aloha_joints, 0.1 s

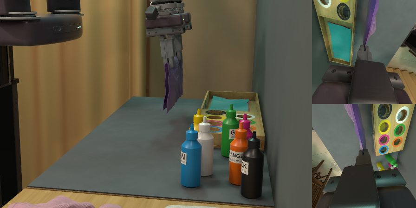R joints 7 36 11 97 2 28 -99, 506 -242 184, 12 0 -99, 99 0 12, 2. L joints -33 45 16 69 -6 44 -52, 506 -84 185, 12 0 -99, -99 -1 -12, 2. Torso joints 816. Base. Camera 685 -1444 337, -17 96 -21, 98 18 1
[-0.580, 0.789, 0.285, 1.201, -0.104, 0.766, -0.914, 0.03, 0.125, 0.633, 0.200, 1.694, 0.031, 0.491, -1.721, 0.03, 0.816, 0.000, 0.000, 0.000]

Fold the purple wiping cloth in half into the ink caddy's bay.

[-0.528, 0.729, 0.319, 1.267, -0.125, 0.702, -0.946, 0.05, 0.053, 0.624, 0.204, 1.696, 0.009, 0.466, -1.632, 0.05, 0.816, 0.000, 0.000, 0.000]
